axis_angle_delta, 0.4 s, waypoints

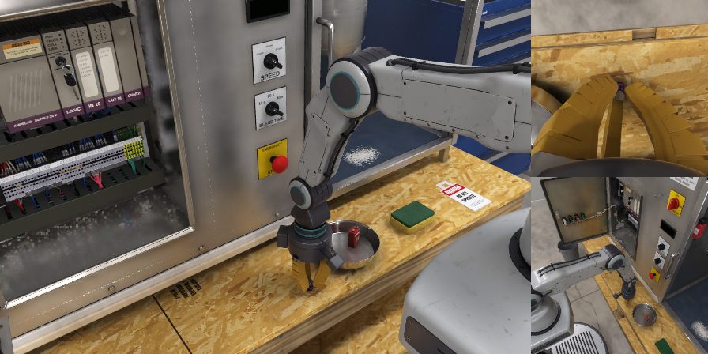R 501 50 617, 0 0 -100, -20 98 0, 11. Camera -104 539 1390, 71 -45 -54, -56 -83 -3

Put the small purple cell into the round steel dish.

position: 0.2 -0.4 3.5; rotation: -0.16 -0.93 -0.34 0.2; gripper: 0.4
